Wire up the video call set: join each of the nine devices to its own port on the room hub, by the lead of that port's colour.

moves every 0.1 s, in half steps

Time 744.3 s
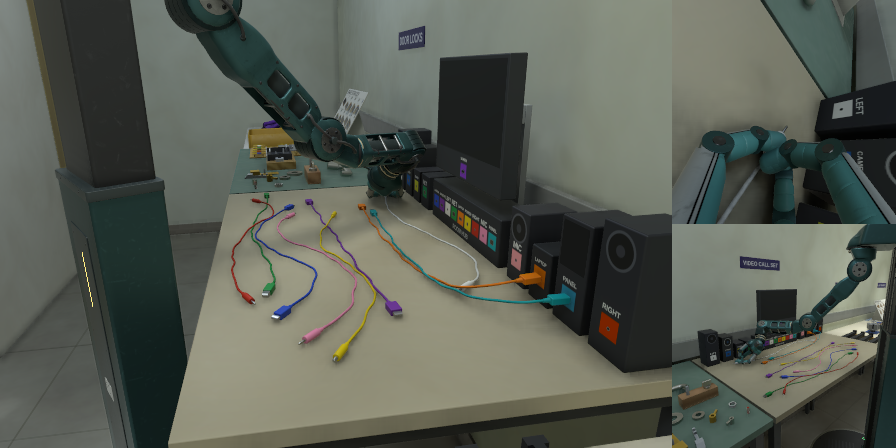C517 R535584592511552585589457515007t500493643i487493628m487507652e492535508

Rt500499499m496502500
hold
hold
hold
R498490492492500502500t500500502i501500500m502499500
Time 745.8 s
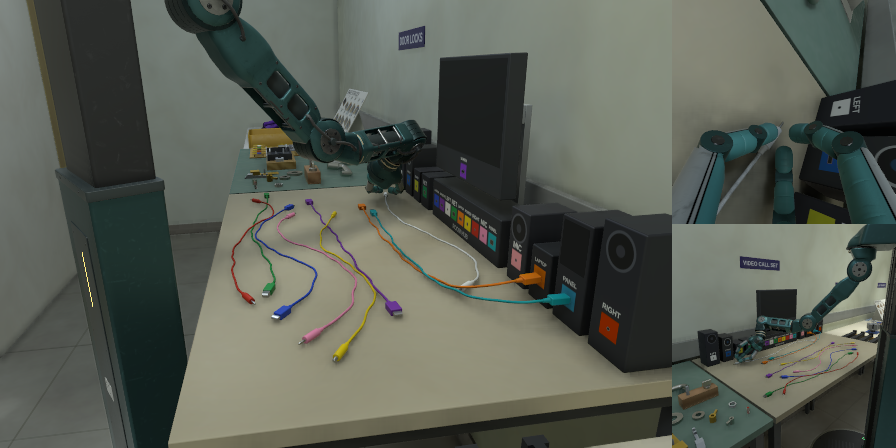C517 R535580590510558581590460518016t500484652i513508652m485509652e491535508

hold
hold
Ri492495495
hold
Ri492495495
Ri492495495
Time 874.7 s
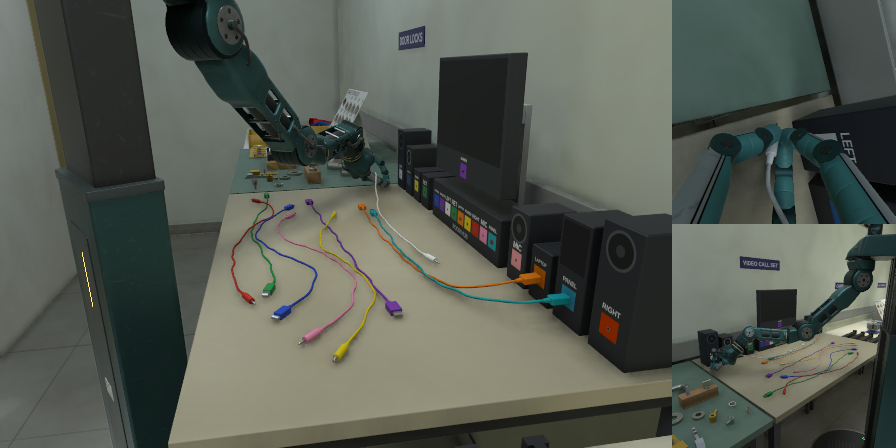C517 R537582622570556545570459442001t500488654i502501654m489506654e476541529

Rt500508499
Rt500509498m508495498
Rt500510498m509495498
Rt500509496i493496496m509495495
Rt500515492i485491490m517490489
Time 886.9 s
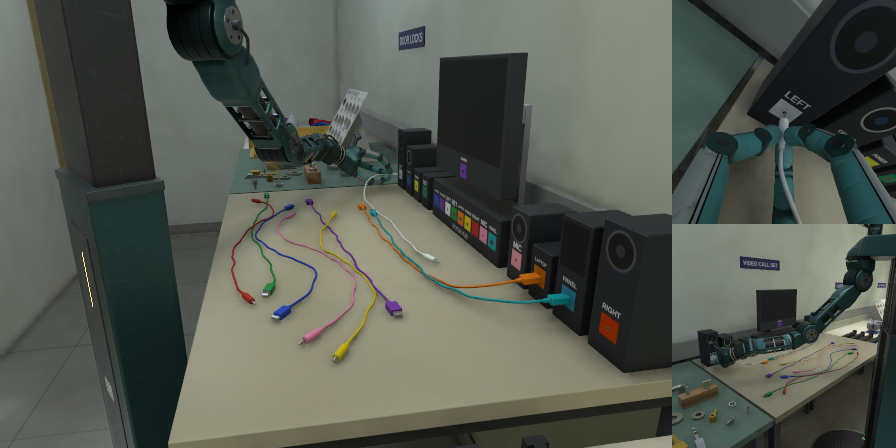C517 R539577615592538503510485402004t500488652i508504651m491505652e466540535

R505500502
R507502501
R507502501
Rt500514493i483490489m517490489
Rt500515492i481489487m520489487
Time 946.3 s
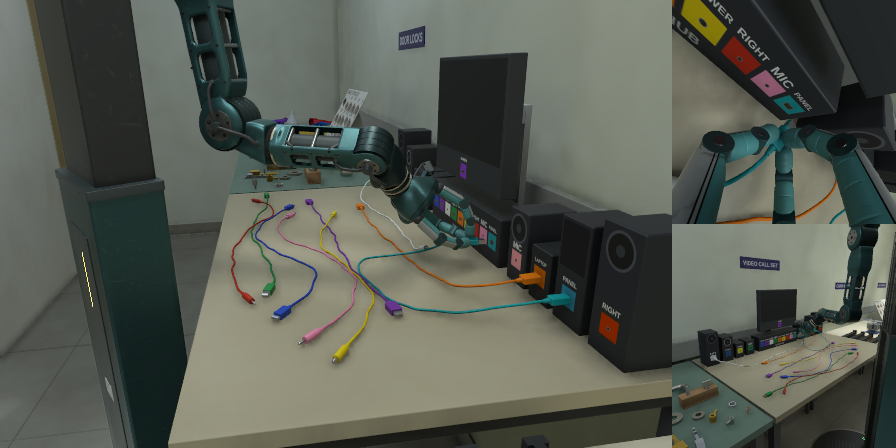C517 R558573461580559489518459410009t500486652i506504649m486508652e453522473

R477482494500464500500
R477482494500466500500t500507497i499499499m508495496
R481488494500470500500t500508496i497498498m510494495
R498504496500478500500t500507497i499499499m508495496
R516520501500488500500t500506498i501500501m507496497
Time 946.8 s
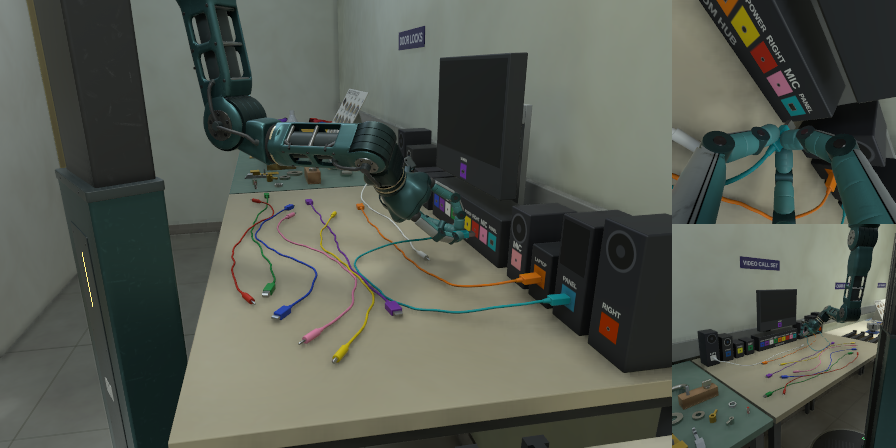C517 R554570461580558510540459418007t500486652i504503647m486508652e456521470

R527528504
R527524504
R514514502m508495496
R504506500
hold
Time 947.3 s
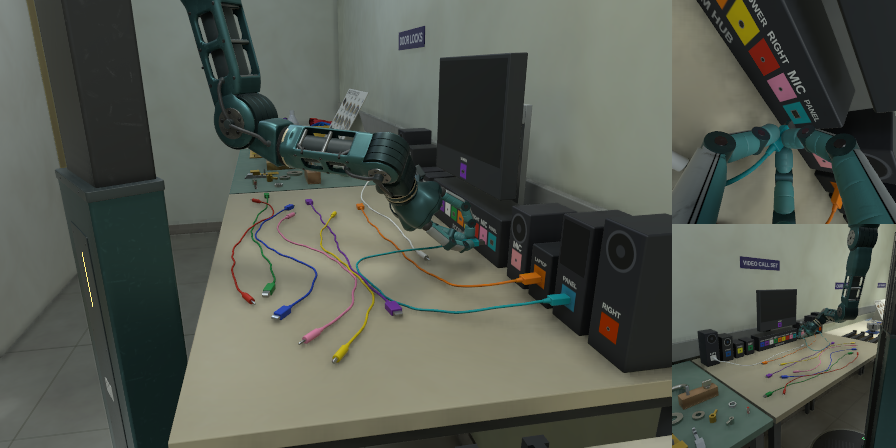C517 R558574461580559511541459418008t500486652i506503649m485508652e461521468

hold
R511502504501498502500
R521502505501496502500
R525502505
R520502504
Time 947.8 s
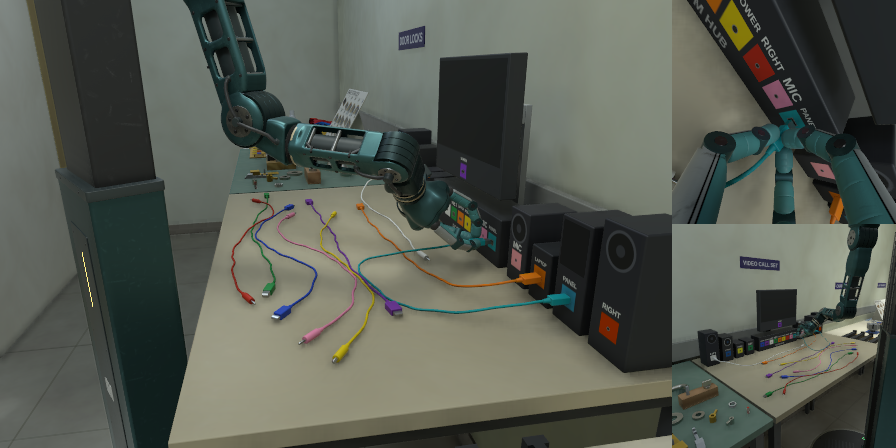C517 R562574462580559513543460419008t500486652i506503649m485508652e464520467

R514502502
R512502501
R509502500
R507502501t500507497i499499499m510495496
Rt500509496i497498498m511494494
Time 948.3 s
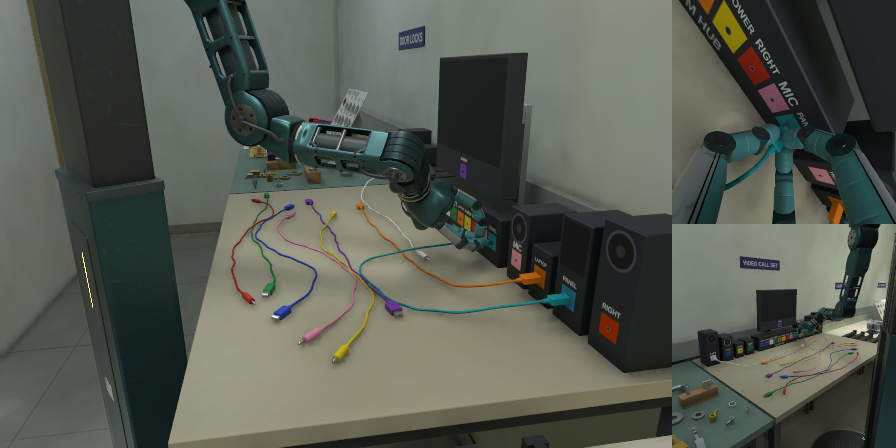C517 R564574463580559513543460419008t500486652i505503648m486508652e467519467

Rt500510495i495497497m513493493
Rt500508498m504498500
Rt500513494i497498498m508495496
Rm509495495
Rt500511494m511494494
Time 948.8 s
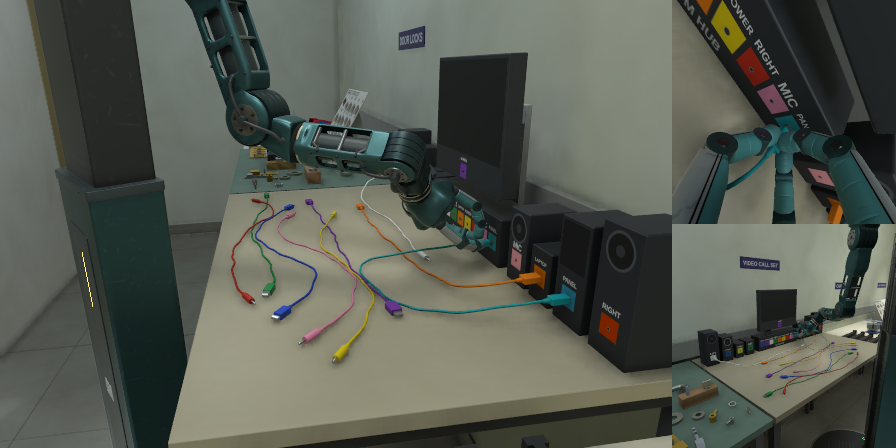C517 R564575463580559513543460419004t500488652i501501646m484509652e467519467

hold
hold
Rm511494494
hold
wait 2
R504504500
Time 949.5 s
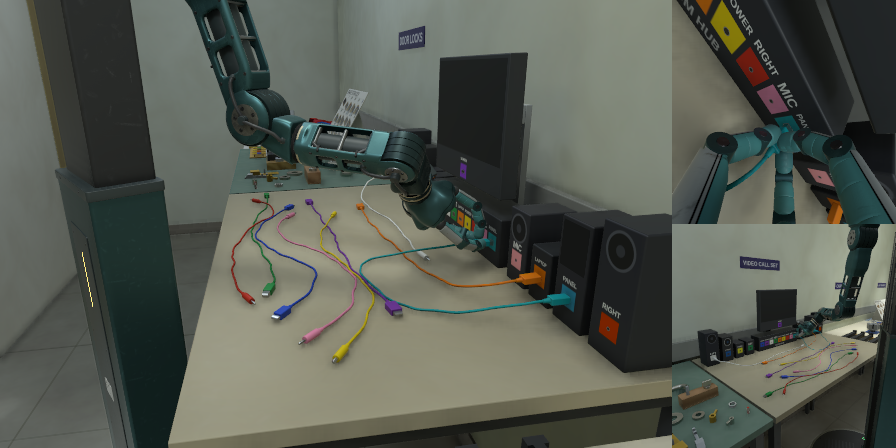C517 R564574463580559513543460419004t500488652i501501646m485509652e467519466

R507504501
R511504499
R513504500
hold
hold
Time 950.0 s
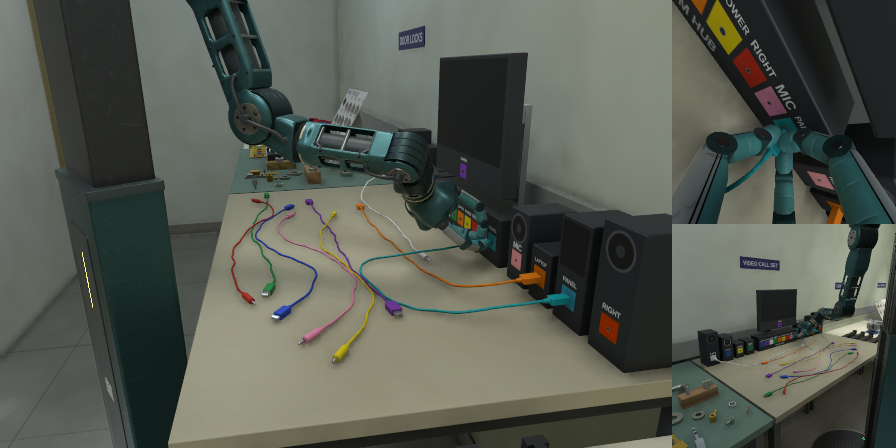C517 R565575463580559513543460419004t500488652i501501646m485509652e468519466

hold
R502504499t500508496m508495496
Rt500503499i499500500m503498499
R500504500t500499500i501500500m499500500
R499504498501500497500t500499500i501501500
R492506497502502490500t500498500i502501500m499501500
R483510497504502480500i503502501m498501500
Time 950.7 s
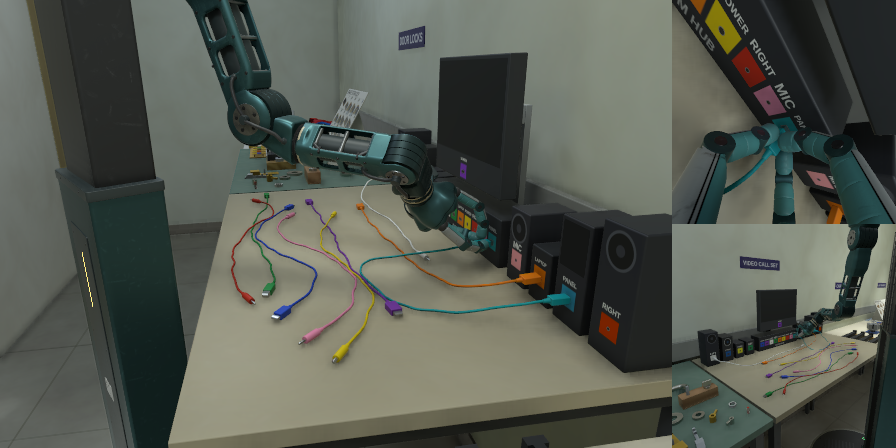C517 R565575462581557513541459418008t500485653i502501646m483510652e467519466

R479510497503502474500t500494499i508504502m495503500
R479510497503502471500t500493499i511506504
R479510497504500473500t500495500i511506504m498501500
R481510498503500476500i509505504m501500501
R488508499501500484500m502499500
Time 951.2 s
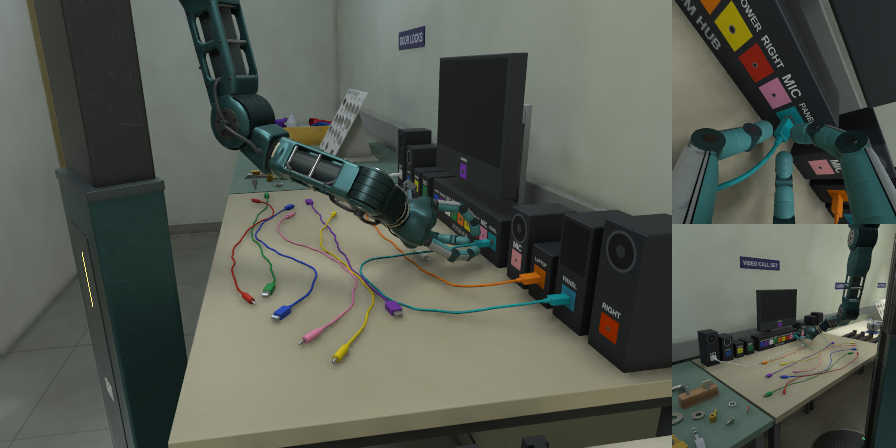C517 R560576462592536514530454417025t500478652i515509651m479512652e459521468

Ri503502502m502499500
Ri502501501
hold
Rt500510500i493496500m507496500
Rt500510501m509495499
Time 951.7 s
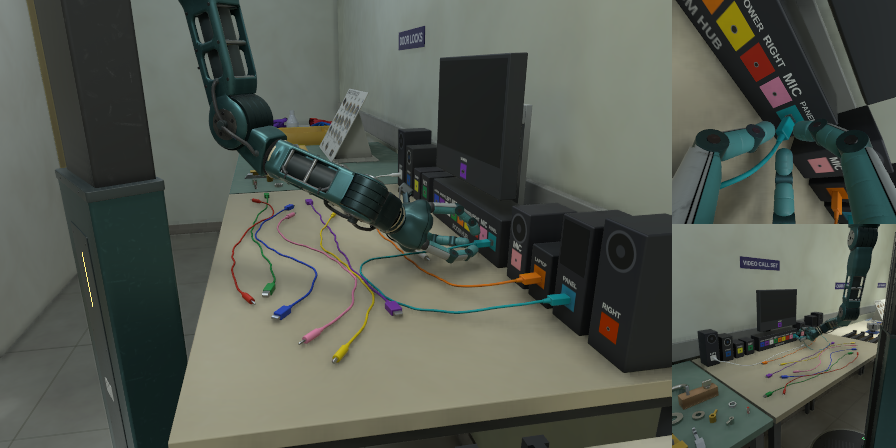C517 R559576462593533513529453417018t500483653i515509653m484509653e459521468

Rt500511500m510494498
Rm511494497
Rm509495497
Rt500504499m511494495
R500502500t500507498m513493493
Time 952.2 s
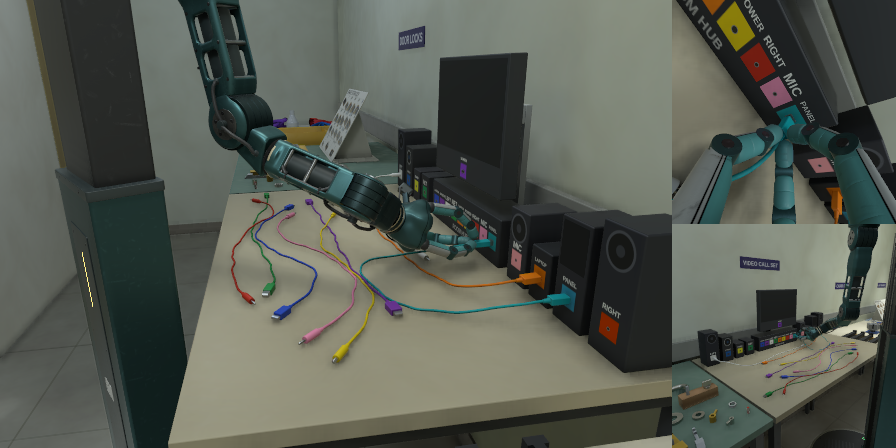C517 R559576462593533513529453417005t500489654i511506652m492505652e459521468

Rt500509496m514492491
Rt500511495m514492490
Rt500513493m514492490
Rt500515491
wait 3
Rt500502499m506497497
R503502501t500504499m509495495
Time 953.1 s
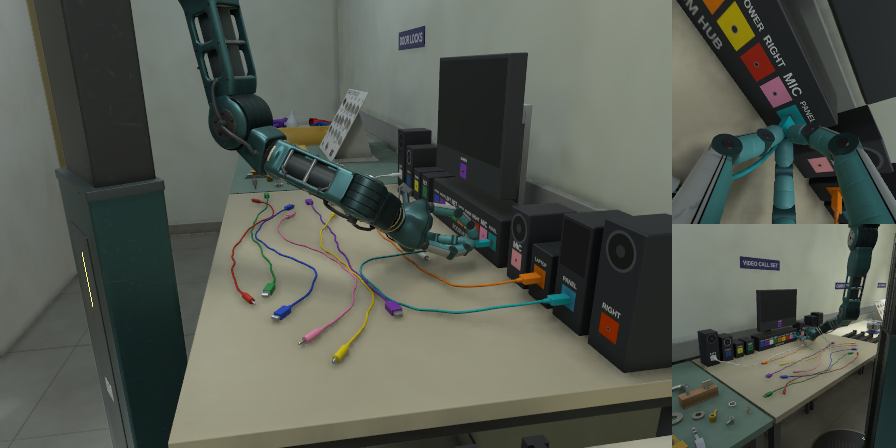C517 R559576462593533513529453417004t500490653i511506652m493504651e459521468

Rt500506498m513493492
Rt500509496m514492491
Rt500511494m514492490
Rt500514493
Rt500515491m518490486
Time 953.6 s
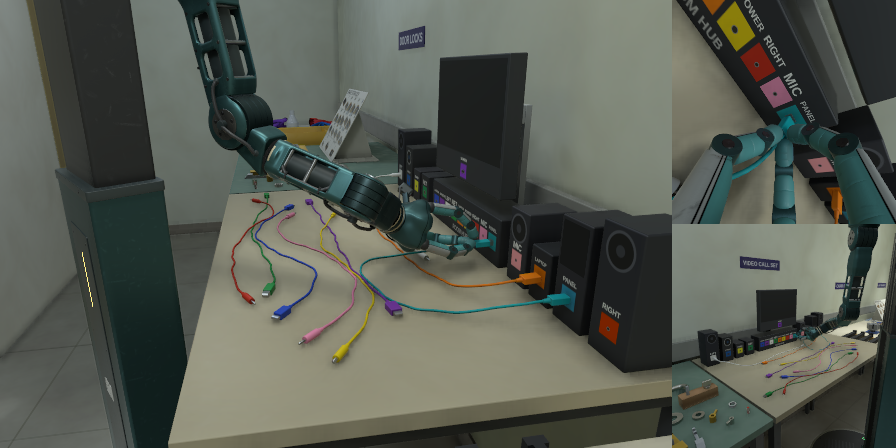C517 R559576462593533513529453417004t500489653i511506652m494504651e459521468

R505502502t500517490
R510504502t500519489
R512502501t500520488
R514502502t500521488
R519502502t500522487
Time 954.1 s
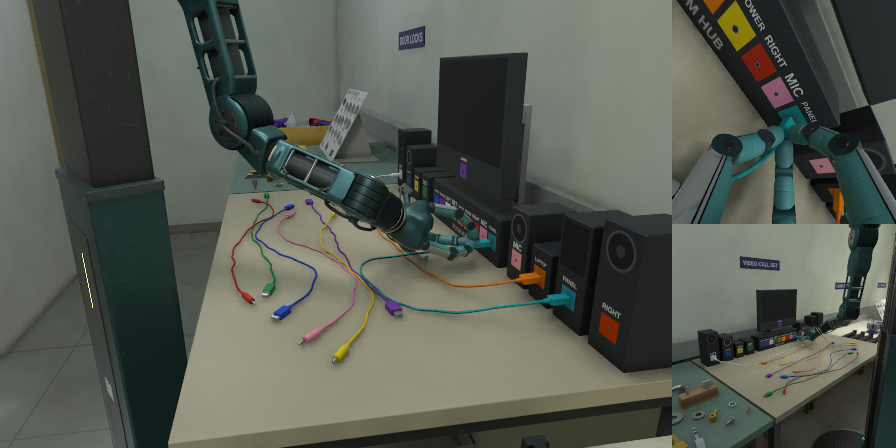C517 R560577462593534513529453417003t500492652i511506652m493504650e459521468

R521502501
R525502501
R528502502
R530502503
R535502503
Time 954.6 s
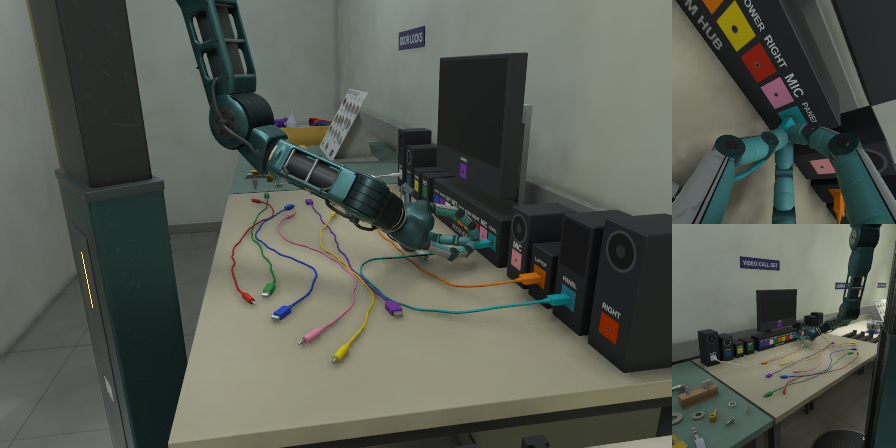C517 R560577462593534513529453416001t500495650i511506652m492505650e460521468

Rt500494503m508495497
Rt500491505m513493496
Rt500488506m512493496
Rt500489505m512493496
Rt500497501m513492494
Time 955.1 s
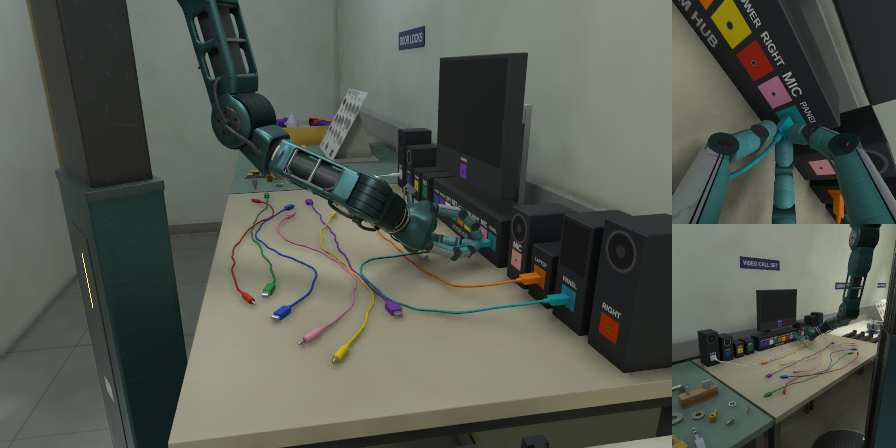C517 R562577461593534513528453416011t500479657i511506652m492504652e461520467

Rt500509497m516491491
hold
R502502508t500508497m503498498
R496500506t500501500m501500500
R496502506t500498500i501500500m500500499
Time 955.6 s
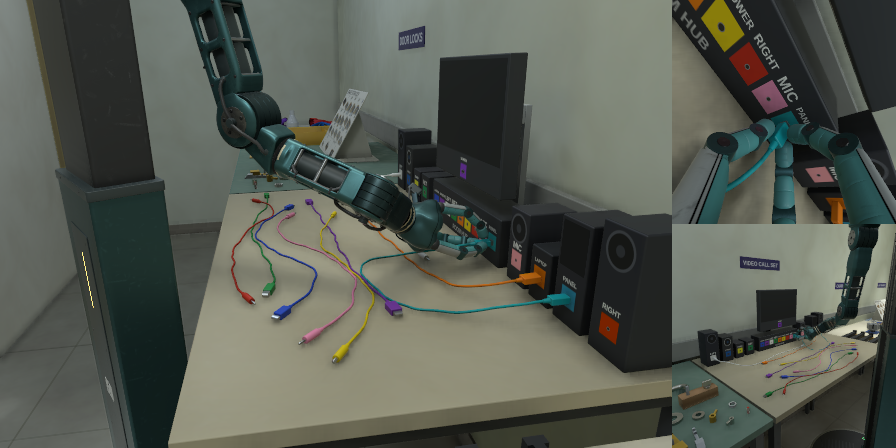C517 R564576462594533513528453417013t500480657i511506652m489506654e463520467

Rt500496500i502501500m501500499
R497506504t500496500i503502500m501500499
R492504502t500496500i503502500m500500499
R487502502t500496498i506504500m495503499
R487502502t500498497i508504500m492505498
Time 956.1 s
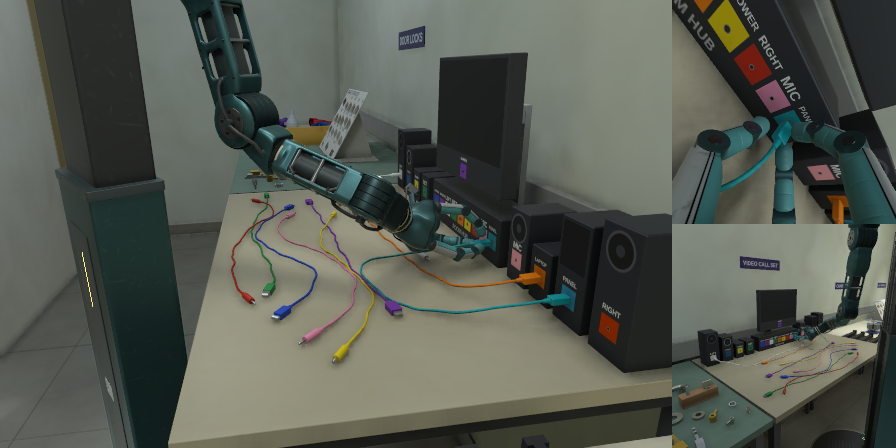C517 R562577462593533514529453417024t500474656i516509652m486508653e461520467

R488502499t500501496i505503500m492505498
R490502498t500503497i501501500m496502500
R492502497t500504498
R495500498
hold
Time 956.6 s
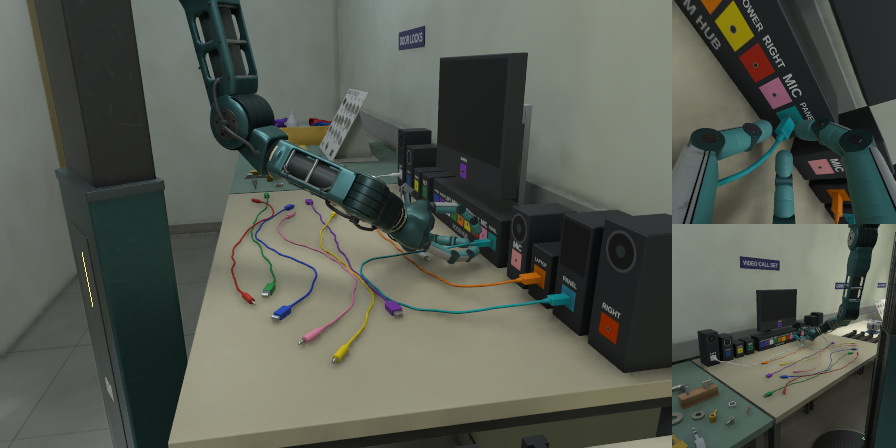C517 R560576462593533513529453417028t500478652i519511652m480511652e459521468

hold
Rm501500500
R503504501t500504500i497498500m503498500
Rt500505500m504498500
R503506501t500505500i496498500m504498500
R503506501t500505500i496498500m504498500
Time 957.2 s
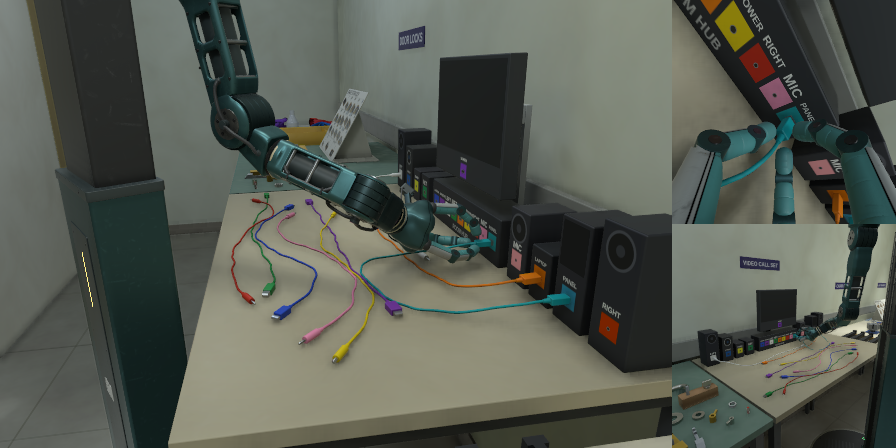C517 R560577462593533513529453417020t500482652i516509652m484509652e460521468

R503506501t500505500i496498500m504498500
Rt500505500i496498500m504498500
Rt500504500i496498500m504498500
R500502500i496498500m504498500
Rt500505497i494497496m506496496
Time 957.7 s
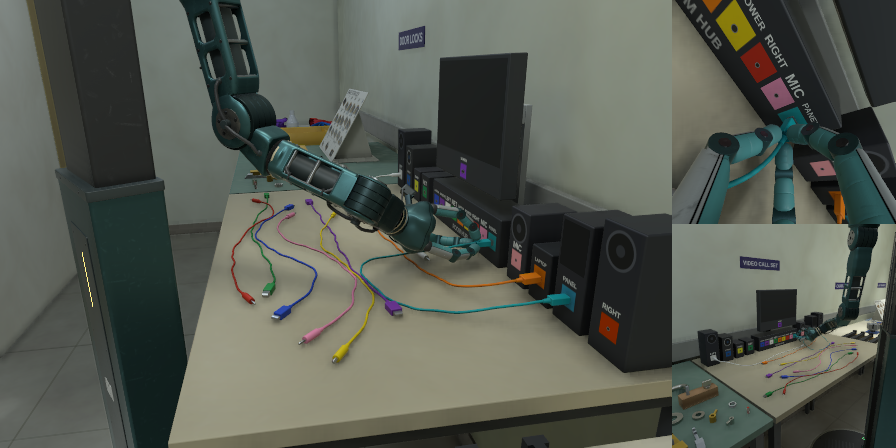C517 R561577462593533513529453417008t500488653i510506652m488507653e460521468

hold
R503500501t500506497i494497497m507496496
R504500500t500507498i495497498m508495497
R507498501t500507497i494497498m509495496
R509498500t500508497i493496497m510494495
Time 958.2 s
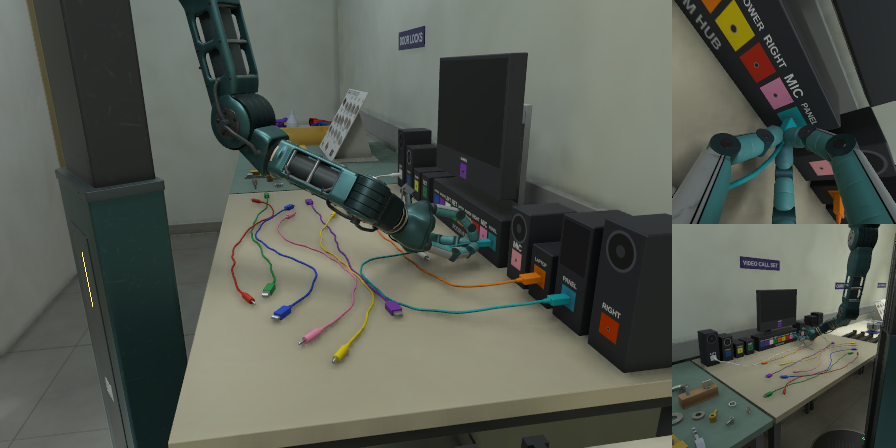C517 R560577462593533513529453417003t500490652i507504650m490506652e460521468

R514498502t500509496i492496496m511494494
R517500503t500509495i491495495m512493493
R521500503t500510494i490494494m514492492
R521500503t500511494i489494493m515491491
R520500504t500512494i488493493m516491490
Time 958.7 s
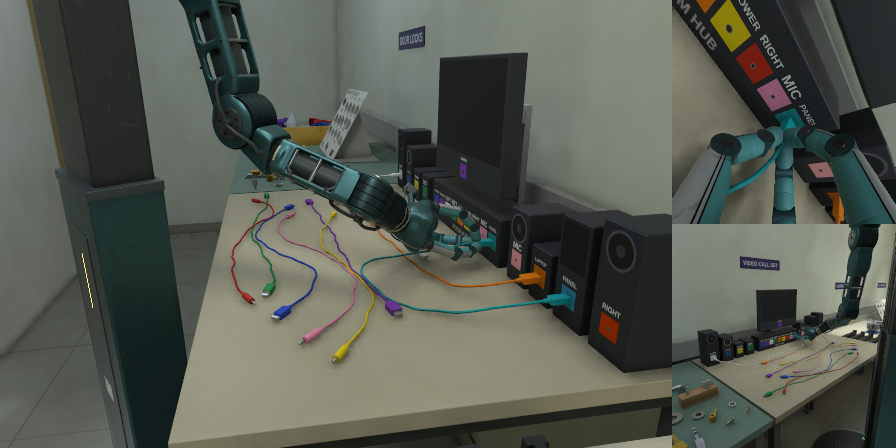C517 R562577462593534513529453416002t500491652i506504650m489506652e461520467

Rt500512493i488493492m517490489
Rt500513493i487492492m518490489
Ri486492491m519489488
hold
R517500503
R513500503
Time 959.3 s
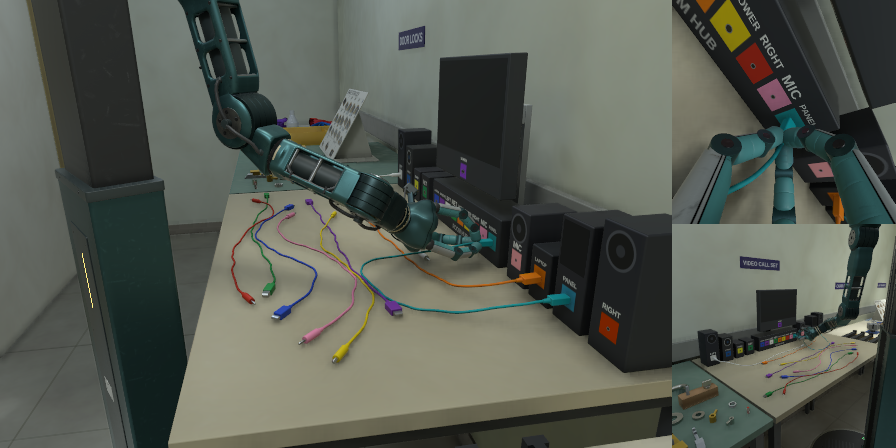C517 R562577462593534513528453416002t500491652i506504650m489506652e461520467

R507500501
R503502501
R498502501m518489488
hold
Rt500511494i488493493m516491490
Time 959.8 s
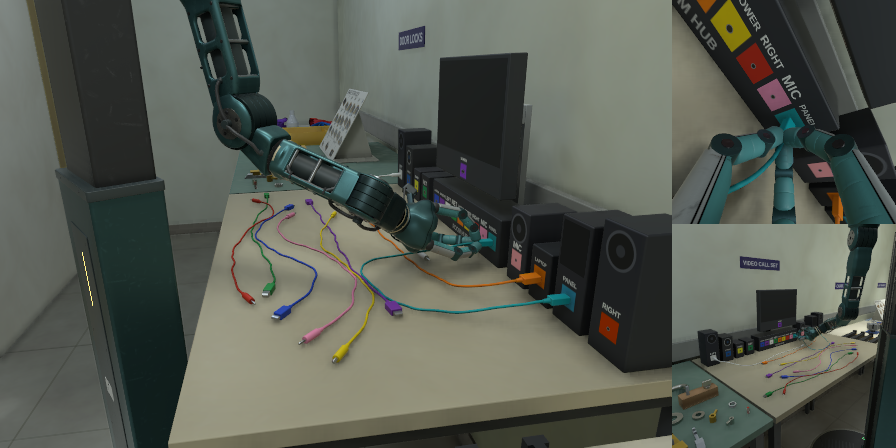C517 R562577462594533513528453417002t500491652i506504650m490506652e460521468

Rt500508496i492496496m512493493
hold
Ri493496496
Rt500508496m511493494
Rt500504497i497498497m508495495
Rt500495499i505503500m500500498
Rt500488500i512507502m493504500
Rt500488501i513507503m491505500
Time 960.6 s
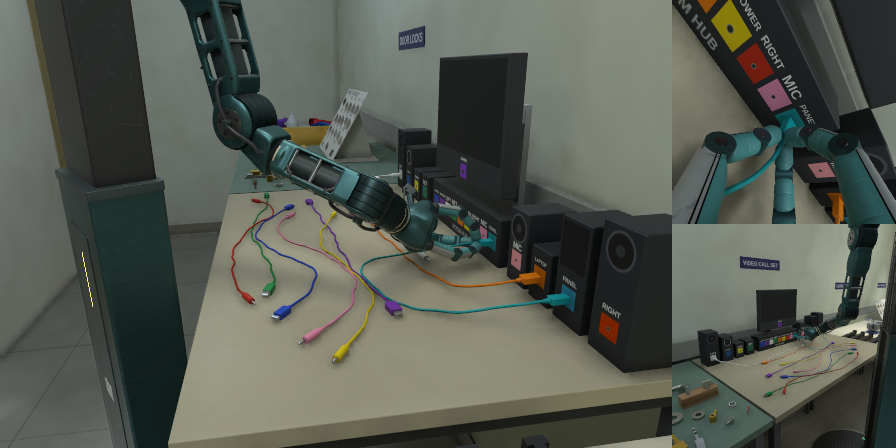C517 R561577462593533513529453417010t500486651i510506650m488507651e460521468

Rm492505501
Rm496502501
hold
hold
hold
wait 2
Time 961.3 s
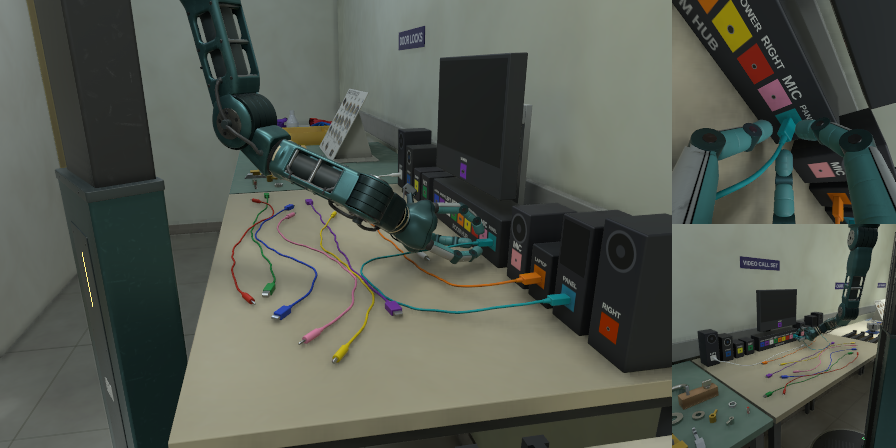C517 R561577462593533513529453417028t500478652i519511652m481511653e460521468

R497490499t500504500i496498500m505497500
R492476497t500505500
R481460498t500505500i496498500
R473454500500504500500t500502499i496498498m504497498
R470466511500514504500t500507497i491495496m510494495
